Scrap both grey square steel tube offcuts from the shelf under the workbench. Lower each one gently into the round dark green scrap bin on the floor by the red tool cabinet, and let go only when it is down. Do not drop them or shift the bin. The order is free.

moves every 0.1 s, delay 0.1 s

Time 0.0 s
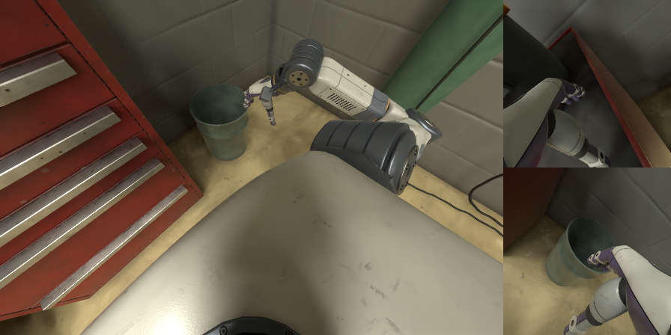C562 R508601358500600500427500569096t515488623i521606624m504606625r487607622l472604602e601582320 L405494342500600500573500431096t515512623i521394624m504394625r487393622l472396602e428493257 E453562

hold
E507498
E524494
E549488
E578482
E606475
E631469
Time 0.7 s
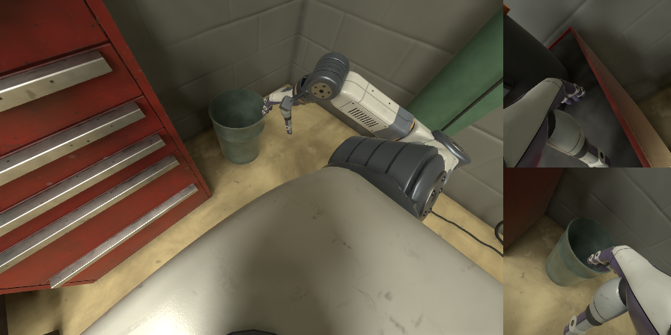C560 R528601354500600500439500580096t515488623i521606624m504606625r487607622l472604602e613583302 L424495355500600500560500420096t515512623i521394624m504394625r487393622l472396602e433493267 E462560

E650464
E664461
E671459
E671459
E665460
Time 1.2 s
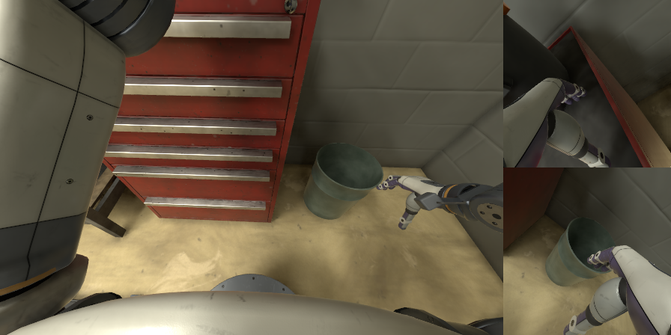C549 R606605296500600500514500599096t515488623i521606624m504606625r487607622l472604602e628586199 L533498371500600500486500401096t515512623i521394624m504394625r487393622l472396602e477497303 E508549

E652463
E634468
E609474
E581481
E549488
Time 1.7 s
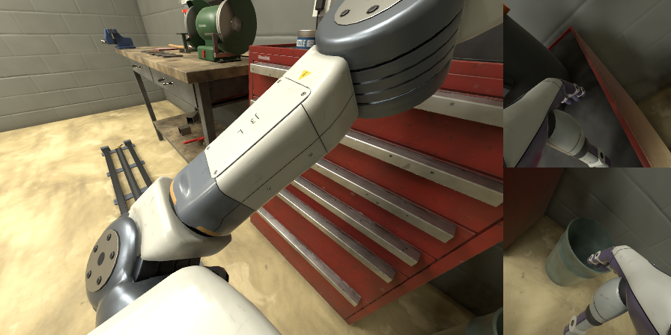C538 R621609199500600500580500560096t515488623i521606624m504606625r487607622l472604602e568590115 L623502304500600500420500440096t515512623i521394624m504394625r487393622l472396602e535501296 E553538

hold
hold
hold
hold
hold
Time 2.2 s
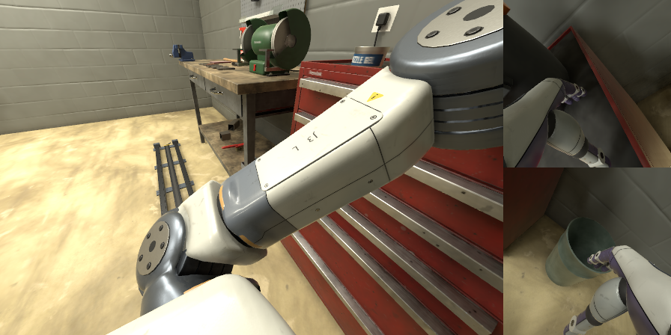C536 R614610179500600500589500545096t515488623i521606624m504606625r487607622l472604602e548591105 L634503281500600500411500455096t515512623i521394624m504394625r487393622l472396602e546502289 E563535

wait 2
R500496500e500496500 L500496500e500496500
R500488500e500488500 L500488500e500488500
R500481500e500481500 L500481500e500481500
R500478500e500478500 L500478500e500478501
R500483500e499482500 L500482500e500482501
R500491500e499490500 Le500490501
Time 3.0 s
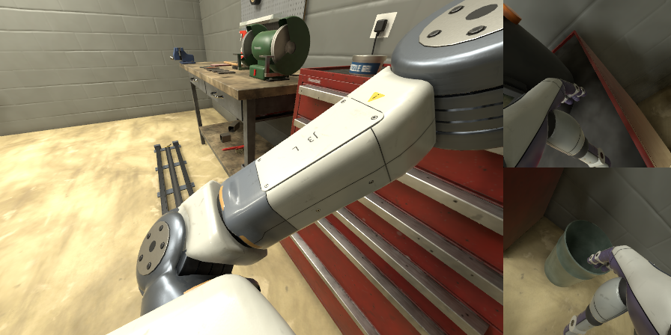C536 R614609179500600500589500545096t515488623i521606624m504606625r487607622l472604602e548591105 L634503281500600500411500455096t515512623i521394624m504394625r487393622l472396603e546502288 E563535

hold
hold
hold
L500499500
hold
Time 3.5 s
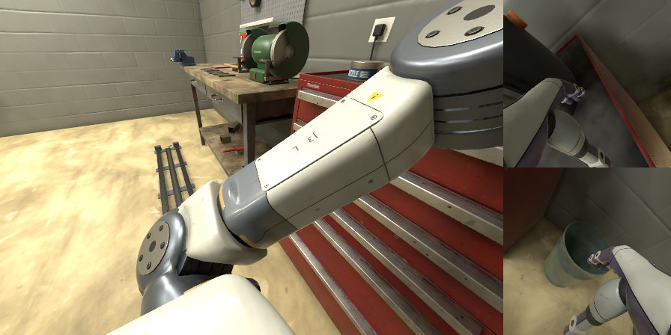C536 R614610179500600500589500545096t515488623i521606624m504606625r487607622l472604602e548591105 L634503281500600500411500455096t515512623i521394624m504394625r487393622l472396602e546502289 E563535

R500501500 L501500493500502499500
R501503500500499500500 L502502479500506499500e498499501
R501505499 L502505463500511498500e499498501
R501506499500499501500 L503506451500515497500e499498499
R501506499500498501500 L502510445500517497500e499499499
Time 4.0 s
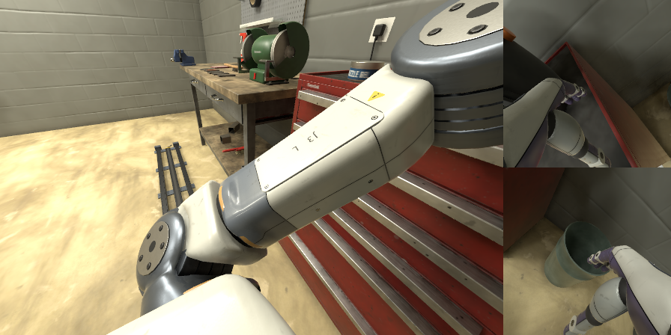C536 R615611179500600500589500546096t515488623i521606624m504606625r487607622l472604602e547591105 L635505272502600500407502464096t515512623i521394624m504394625r487393622l472396602e546501288 E563535

R501506500 L500513443499518497500e500500499
R501507499500498500500 L497517442498519498500e500500500
R501507499 L495520444497519498500e501502502
R501507499500499500500 L493523445497520498500e502503503
R500508499500499501500 L491526447497520499500e502504505
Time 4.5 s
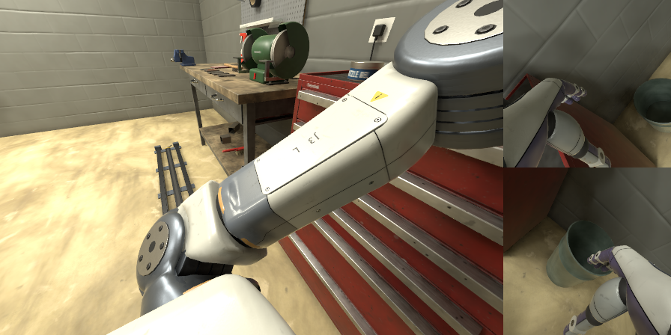C536 R615614178499600500587501549096t515488623i521606624m504606625r487607622l472604602e546592105 L634512244506600497400506494096t515512623i521394624m504394625r487393622l472396602e546501288 E563535

R500508499500498501500 L489528450496521500500e505507506
R500508500 L486530453495521500500e505508508
R500509500 L485531457494521500500e505509510
R500509500500499500500 L483532460493520500500e507512512
R500509499501499501500 L482533463492519500500e512521514
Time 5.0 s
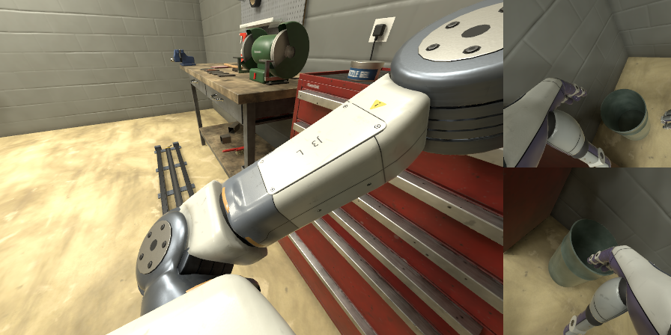C536 R615618178498600500586502550096t515488623i521606624m504606625r487607622l472604602e544593105 L628527220504599488405507529096t515512623i521394624m504394625r487393622l472396602e548504291 E563535

R500510499501499501500 L480534465492520500500e515529515
R500510500500499501500 L479533469491519500500
R499510500 L478532473490518500500
R498510500500499500500 L477531476488518500500
R498511500 L476531479487517500500
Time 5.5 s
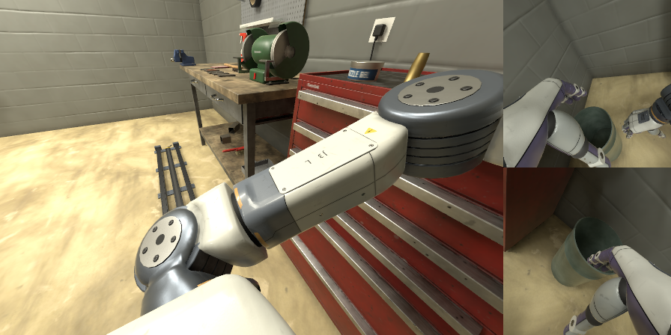C536 R615623178497600500585503552096t515488623i521606624m504606625r487607622l472604602e543594105 L617543204498596474418514556096t515512623i521394624m504394625r487393622l472396602e554517298 E563535

R498511500 L475530482486516499500
R498510499 L476528486485515499500e507543521
R498510499 L476527489484514499500e505546521
R498510500500500501500 L477526492482511499500e502550522
R497511501 L478525496481509498500e499552521
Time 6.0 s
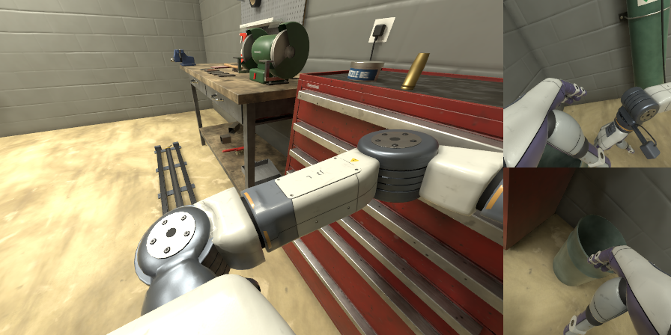C536 R614629178497600501585502552096t515488623i521606624m504606625r487607622l472604602e539596106 L605556195490587452436531570096t515512623i521394624m504394625r487393622l472396602e559537307 E563535

R497510500 L479524500481507498500
R496510500 L481523504480505497500
R496509500 L483523507480502497500
R496510501 L485525512479499497500
R497510500 L486526517480495498500
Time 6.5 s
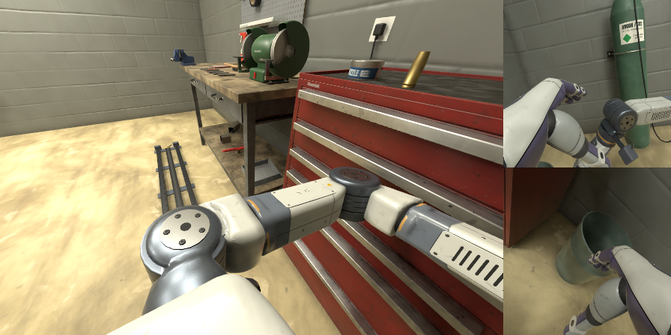C536 R612633178496600501585503552096t515488623i521606624m504606625r487607622l472604602e537597106 L595566195490567426443557560096t515512623i521394624m504394625r487393622l472396602e556563318 E563535

R496510500 L488528522481492499500
R495510501500501500500 L490531526483489499500e463551522
R495509501 L491534529485487500500e451569513
R496509501 L490536532488485501500
R496509500500501500500 L491539535492484502500
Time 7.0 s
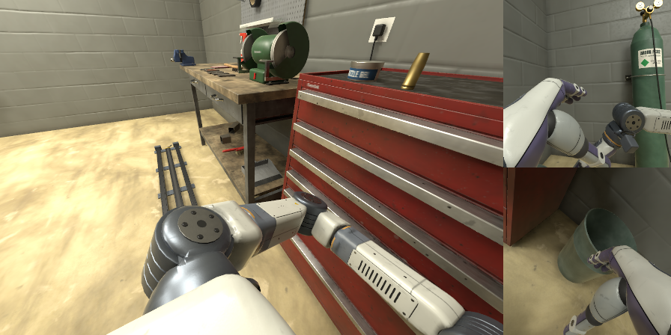C536 R610638178496600501586503552096t515488623i521606624m504606625r487607622l472604602e534599107 L591581207505542410437572530096t515512623i521394624m504394625r487393622l472396602e539592328 E563535

R495509500 L491543537496483503500
R495509501500501500500 L489545538498483505500
R495509501499501500500 L487545537500483506500
R494509501 L486546537502484507500
R494509501500501499500 L485545537504485507500
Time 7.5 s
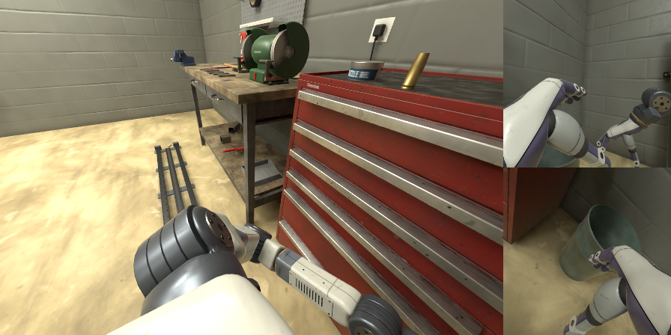C536 R608643178496600500586503550096t515488623i521606624m504606625r487607622l472604602e530601108 L586601225529539412427568506096t515512623i521394624m504394625r487393622l472396602e502623324 E563535

R494509501500501499500 L483544537506486508500
R494509501 L481542536507487509500
R494509501500501500500 L479542536508488510500
R493509501500501500500 L477540536509489510500
R493508501 L476539537509490510500
